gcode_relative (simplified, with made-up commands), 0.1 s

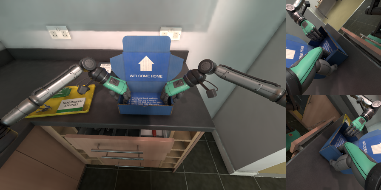R 489 -114 43, 13 2 -99, -10 99 1, 3, tips 15 41 123, 18 59 125, 3 58 124, -12 57 120, -28 60 109. L 493 122 43, 13 -1 -99, 11 99 0, 3, tips 16 -41 123, 19 -59 124, 3 -58 125, -12 -57 121, -28 -57 109. Base. Head 2 40. Camera 113 2 454, 72 3 -69, 4 -100 0

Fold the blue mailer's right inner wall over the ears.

T1 G91 G1 X-0.3 Y0.0 Z-3.1 A0.0 B0.0 C0.0 S0.3
T2 G91 G1 X-0.3 Y-0.6 Z-3.3 A0.0 B0.0 C-0.1 S0.2
